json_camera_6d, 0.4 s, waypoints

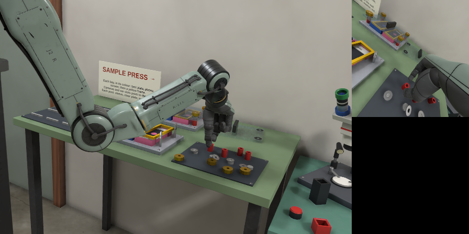R 117 72 1075, -8 94 32, 44 -25 86, 16, tips 20 32 149, 20 81 150, 8 53 90, -13 48 80. Camera 431, 8 -95 -31
{"arm": {"position": [0.117, 0.072, 1.075], "rotation": [-0.894, -0.214, 0.394, 0.440, -0.255, 0.861], "gripper": 0.016, "thumb": [0.020, 0.032, 0.149], "index": [0.020, 0.081, 0.150], "middle": [0.008, 0.053, 0.090], "ring": [-0.013, 0.048, 0.080]}}

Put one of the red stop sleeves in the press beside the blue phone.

{"arm": {"position": [0.115, 0.084, 1.079], "rotation": [-0.896, -0.211, 0.390, 0.436, -0.264, 0.860], "gripper": 0.016, "thumb": [0.020, 0.032, 0.149], "index": [0.020, 0.081, 0.150], "middle": [0.007, 0.053, 0.090], "ring": [-0.013, 0.048, 0.080]}}
